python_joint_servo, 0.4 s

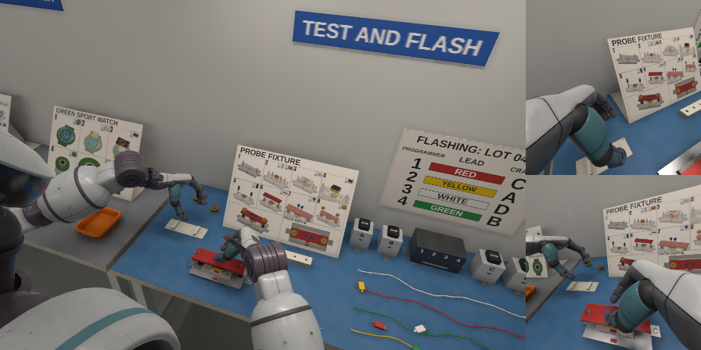R joints 40 36 -29 128 47 -65 55, 570 -12 96, -15 66 -73, 99 15 -7, 10, tips 21 36 153, 23 77 155, 9 55 86. L joints 46 47 -25 122 44 -69 55, 662 176 111, 2 -44 -90, -100 -5 0, 70, tips 22 -14 153, 33 -103 155, 9 -107 154. Torso joints 460. Camera 50 -398 858, 72 37 -59, 49 -87 4
right.servo_j([0.690, 0.625, -0.502, 2.225, 0.827, -1.128, 0.962])
right.gripper.move(0.010)
right.move_thumb(0.021, 0.036, 0.153)
right.move_index(0.023, 0.077, 0.155)
right.move_middle(0.009, 0.055, 0.086)
left.servo_j([0.803, 0.821, -0.441, 2.138, 0.772, -1.205, 0.955])
left.gripper.move(0.070)
left.move_thumb(0.022, -0.014, 0.153)
left.move_index(0.033, -0.103, 0.155)
left.move_middle(0.009, -0.107, 0.154)
torso.move(0.460)

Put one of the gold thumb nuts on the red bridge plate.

right.servo_j([0.518, 0.740, -0.296, 2.263, 0.838, -0.973, 1.014])
right.gripper.move(0.011)
right.move_thumb(0.021, 0.035, 0.153)
right.move_index(0.023, 0.081, 0.155)
right.move_middle(0.009, 0.054, 0.092)
left.servo_j([1.054, 0.717, -0.626, 1.943, 0.653, -1.364, 0.770])
left.gripper.move(0.044)
left.move_thumb(0.022, -0.026, 0.153)
left.move_index(0.033, -0.092, 0.155)
left.move_middle(0.009, -0.091, 0.154)
